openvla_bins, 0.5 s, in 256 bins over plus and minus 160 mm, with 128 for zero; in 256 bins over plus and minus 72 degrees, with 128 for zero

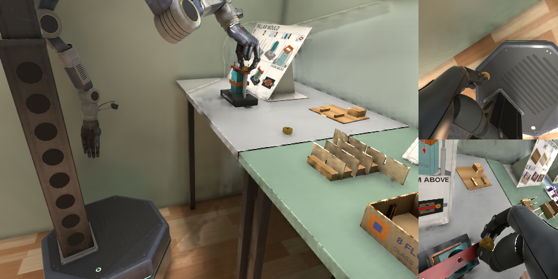R 132 -259 934, -1 90 44, 82 26 -51, 17, tips 18 32 124, 23 61 124, 5 65 125, -10 43 56, -22 42 51. L -487 47 1142, 25 92 -31, 41 -39 -83, 96, tips 15 12 123, 21 -106 124, 4 -106 125, -13 -107 122, -28 -104 102. Base. Camera 1109, 1 -90 -43

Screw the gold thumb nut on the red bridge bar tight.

128 128 128 128 128 128 70 124 102 137 129 141 132 127 144 133 128 128 128 128 128 128 128 128 128 128 128 128 255 128 128 128 128 128 128 128 128 128 128 128 128 128 128 128 128 128 128
